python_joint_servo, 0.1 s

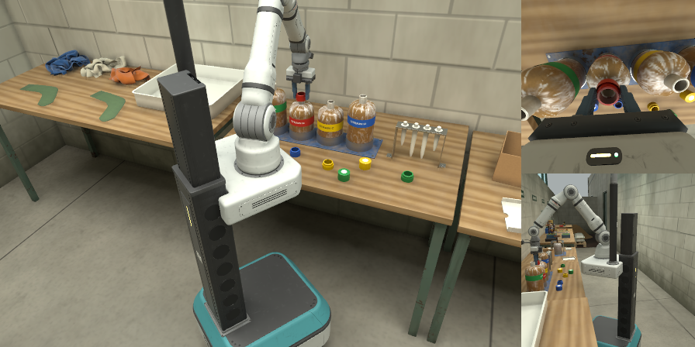R joints -40 31 109 0 39 6, 451 326 196, 1 1 -100, 56 -83 0, 43. Torso joints 530. Base. Camera -424 -978 966, 36 72 -60, 87 -49 -8
arm.servo_j([-0.697, 0.548, 1.905, -0.004, 0.672, 0.109])
arm.gripper.move(0.043)
torso.move(0.530)
base.move(0.000, 0.000, 0.000)

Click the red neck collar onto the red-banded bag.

arm.servo_j([-0.697, 0.586, 1.913, -0.004, 0.625, 0.110])
arm.gripper.move(0.033)
